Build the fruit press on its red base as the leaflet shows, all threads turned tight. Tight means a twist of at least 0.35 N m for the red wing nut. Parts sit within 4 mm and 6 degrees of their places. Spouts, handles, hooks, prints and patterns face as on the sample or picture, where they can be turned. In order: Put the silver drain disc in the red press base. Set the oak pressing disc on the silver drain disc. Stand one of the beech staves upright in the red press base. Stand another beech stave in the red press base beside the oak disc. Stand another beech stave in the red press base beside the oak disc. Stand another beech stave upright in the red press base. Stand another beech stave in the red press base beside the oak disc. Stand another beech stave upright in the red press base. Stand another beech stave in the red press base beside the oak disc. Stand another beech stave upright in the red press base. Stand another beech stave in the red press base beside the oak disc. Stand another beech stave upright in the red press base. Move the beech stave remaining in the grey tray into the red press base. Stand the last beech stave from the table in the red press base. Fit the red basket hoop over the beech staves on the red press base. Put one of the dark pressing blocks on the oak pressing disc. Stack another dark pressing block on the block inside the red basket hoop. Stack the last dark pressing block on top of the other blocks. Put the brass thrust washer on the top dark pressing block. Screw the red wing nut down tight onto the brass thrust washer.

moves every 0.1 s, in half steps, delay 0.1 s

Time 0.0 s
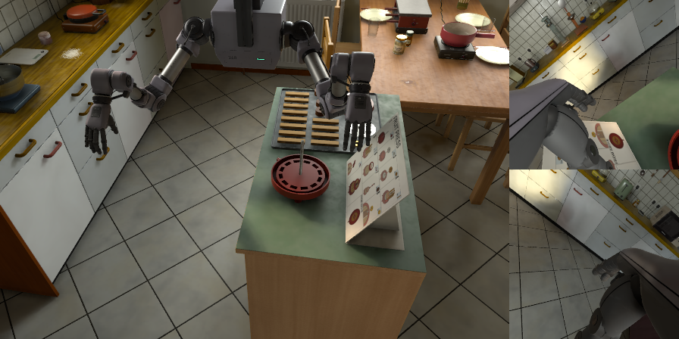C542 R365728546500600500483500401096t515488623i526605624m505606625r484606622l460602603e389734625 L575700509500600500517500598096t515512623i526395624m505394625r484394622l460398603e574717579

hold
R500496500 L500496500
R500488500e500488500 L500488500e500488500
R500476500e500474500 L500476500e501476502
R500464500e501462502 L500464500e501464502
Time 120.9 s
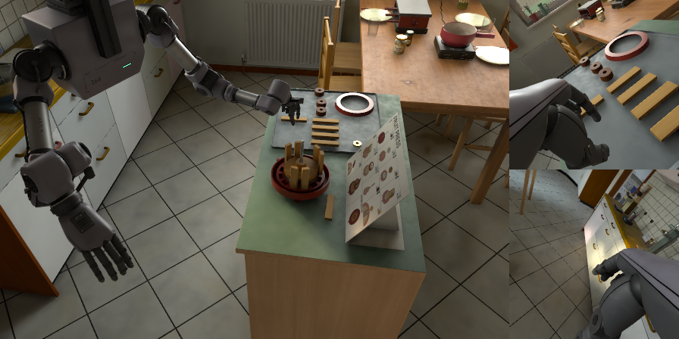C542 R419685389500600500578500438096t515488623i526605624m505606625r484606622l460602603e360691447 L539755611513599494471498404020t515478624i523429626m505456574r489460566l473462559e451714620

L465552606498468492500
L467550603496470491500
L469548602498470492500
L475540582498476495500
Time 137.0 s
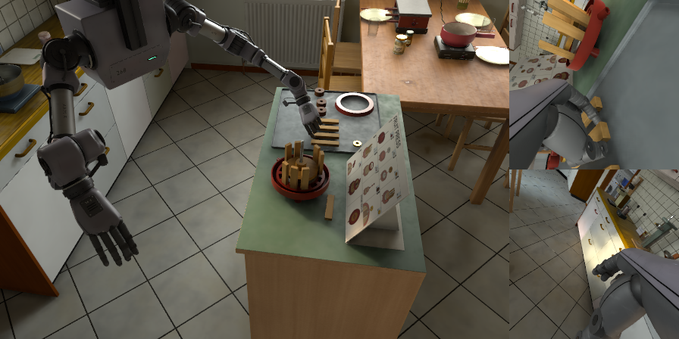C542 R421685399500600500572500430096t515488623i526605624m505606625r484606622l460602603e368691463 L563775611546588491502509600012t515473625i522436626m505456574r489460566l473462559e479692663

L513456501m500500497r500500497
L530426495
L544416493
L560422491
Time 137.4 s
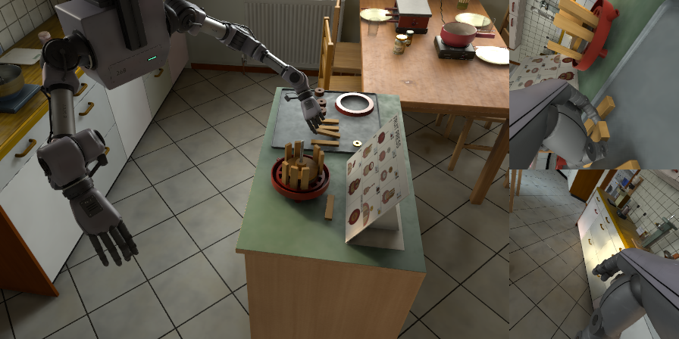C542 R421685399500600500572500430096t515488623i526605624m505606625r484606622l460602603e368691463 L566767612546588492501508600012t515473624i522436626m505456571r489460563l473462557e481686666

L574434490
L585450488
L588466487
L570470488
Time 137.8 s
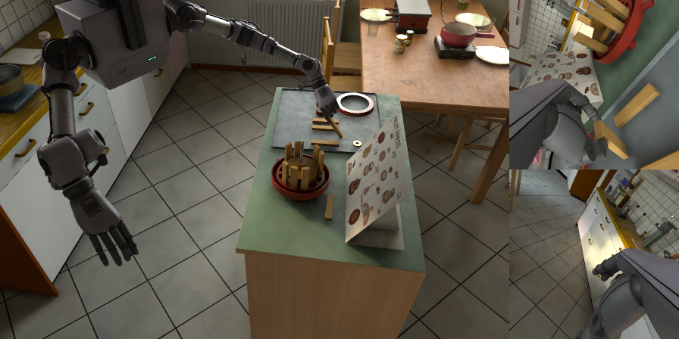C542 R421685399500600500572500430096t515488623i526605624m505606625r484606622l460602603e368691463 L581753610546588492501508600012t515473624i522436625m505456571r489460563l473462557e490683660

L547470492
L525480498
hold
L500500500
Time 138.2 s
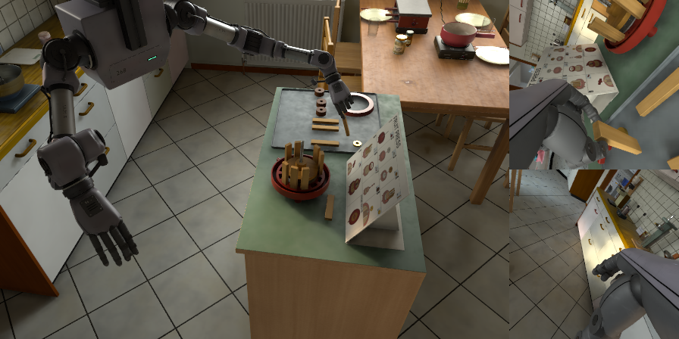C542 R421685399500600500572500430096t515488623i526605624m505606625r484606622l460602603e368691463 L592747608546588492502508600012t515473624i522436625m505456571r489460563l473462557e496686649

hold
hold
hold
L492484477501502503500t500495500i500505499m500500499r500499499l500499498
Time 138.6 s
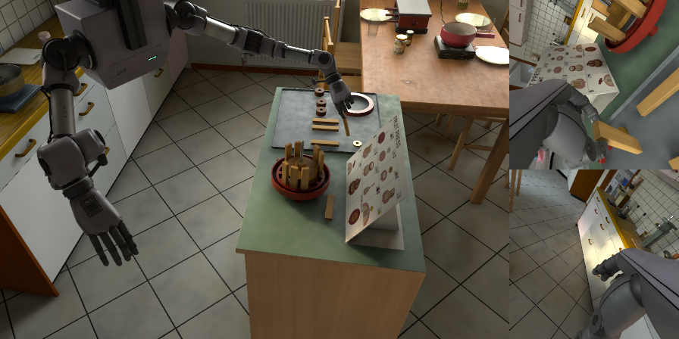C542 R421685399500600500572500430096t515488623i526605624m505606625r484606622l460602603e368691463 L592747608546588492501508600012t515473624i522436625m505456571r489460563l473462557e496686649

L484470450501504507500t500494499m500500498r500499498
L482462419501508509500i500505499m500500497l500500498
L480460394501510513500t500494499i499506499m500500497r500499498l500500498
L481460381500510515500r500500498
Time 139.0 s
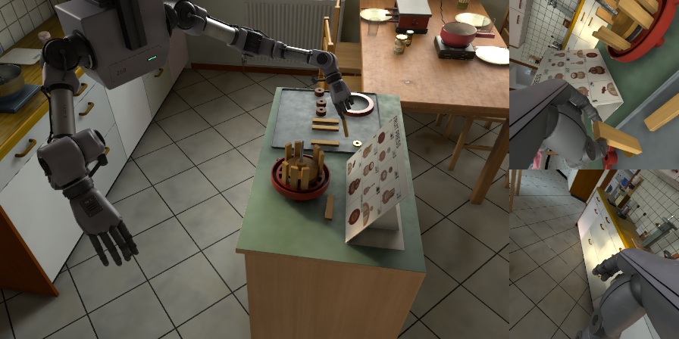C542 R421685399500600500572500430096t515488623i526605624m505606625r484606622l460602603e368691463 L590742598542590492504507600011t515473624i522436626m505456569r488459561l473461555e496687647

L484464380503510514500
L481466381503510514500t501494499m500500499r500500499l500499499
L478466378503510514500
L475468379503510514500
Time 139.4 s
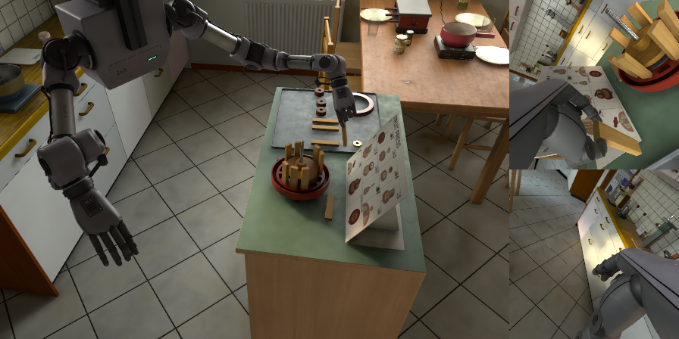C542 R421685399500600500572500430096t515488623i526605624m505606625r484606622l460602603e368691463 L585734573532594490511507599011t514473624i522436626m505456567r488459559l473461554e500692629

L472470377503510514500
L461474381503510514500
L452480384505510515500
L440498396505510515500t502494499
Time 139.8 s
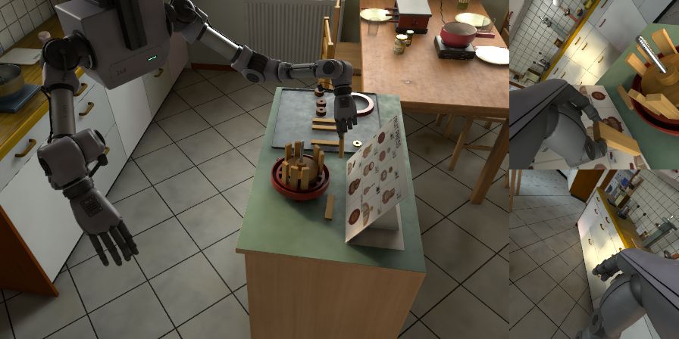C542 R421685399500600500572500430096t515488623i526605624m505606625r484606622l460602603e368691463 L578728547521597490518506598011t514473624i522436626m505456566r488458559l472461553e502692605

L434516411503510512500
L446538449502508510500
L464544478501506507500
L484530496500502504500
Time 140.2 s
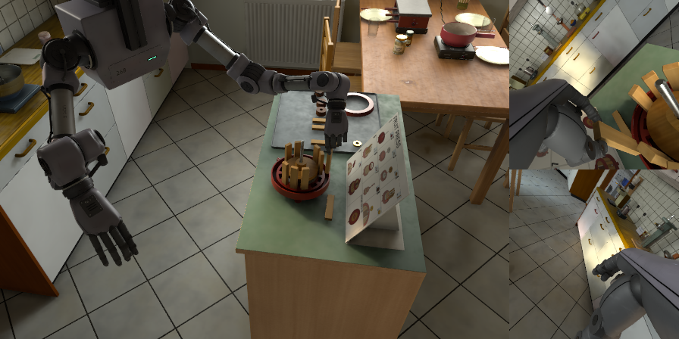C542 R420685399500600500572500430096t515488623i526605624m505606625r484606622l460602603e368691463 L566731529511599492524505597011t514473624i522436626m505456566r488458559l472461553e498694591

hold
hold
hold
L500500500
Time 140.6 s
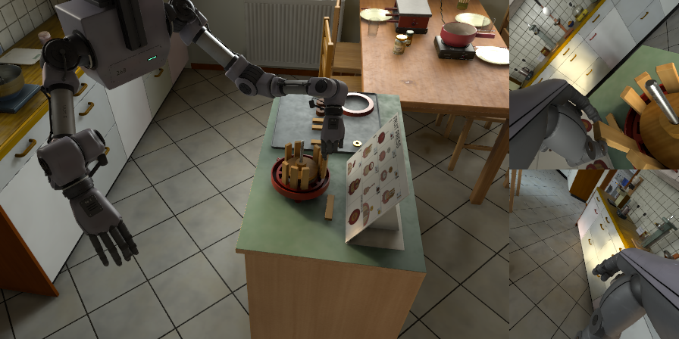C542 R421685399500600500572500430096t515488623i526605624m505606625r484606622l460602603e368691463 L563735528509599492525506597011t515473624i522436626m505456566r488458559l472461553e497695591

hold
L500502500502500505500
L498504499506500511500
L498508499506498511500
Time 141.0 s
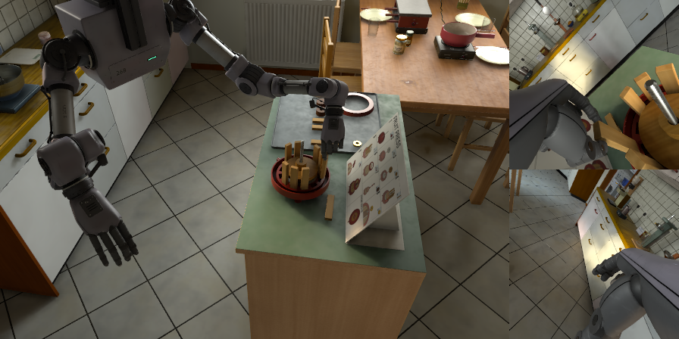C542 R421685399500600500572500430096t515488623i526605624m505606625r484606622l460602603e368691463 L563735529507600493525505597011t515473624i522436626m505456566r488458559l472461553e497695590

L497518501503498508500
L497520501
L500510500502500501500
hold
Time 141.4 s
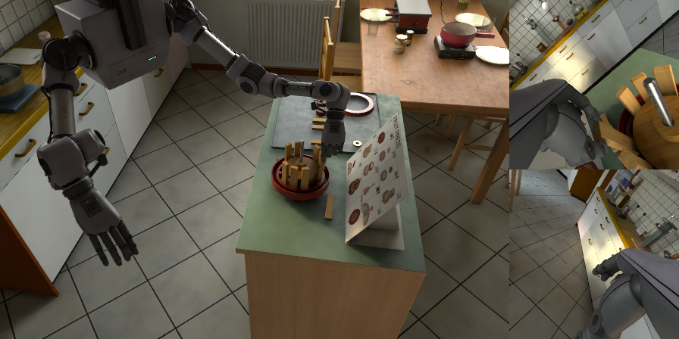C542 R421685399500600500572500430096t515488623i526605624m505606625r484606622l460602603e368691463 L563738529502600495524504597011t515473624i522436626m505456566r488458559l472461553e498692588

hold
hold
L500500500497500501500
L503504499495498502500
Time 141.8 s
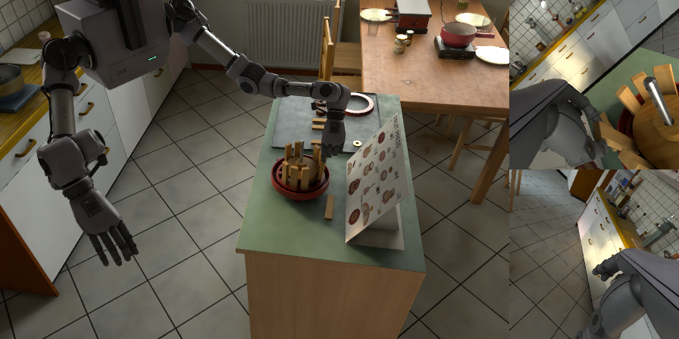C542 R421685399500600500572500430096t515488623i526605624m505606625r484606622l460602603e368691463 L563738529502600496524504597011t515473624i522436626m505456566r488458559l472461553e498692587

L503506499
L503508499
L500510500
L500510500
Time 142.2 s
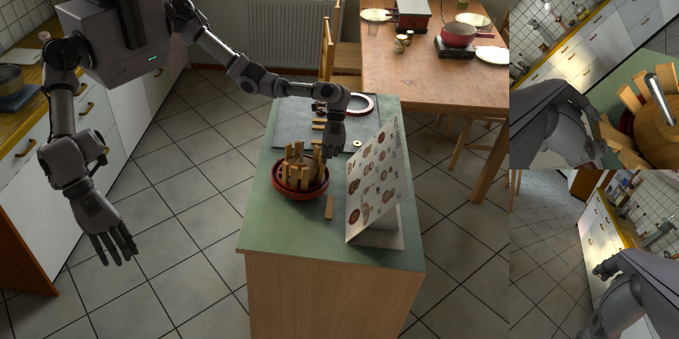C542 R421685399500600500572500430096t515488623i526605624m505606625r484606622l460602603e368691463 L563740528501600494523506597011t515473624i522436626m505456566r488458559l472461553e498692588

L500500500t502493498i499508497r500500499
Lm500499499l500500499
hold
Li500507498r500499499
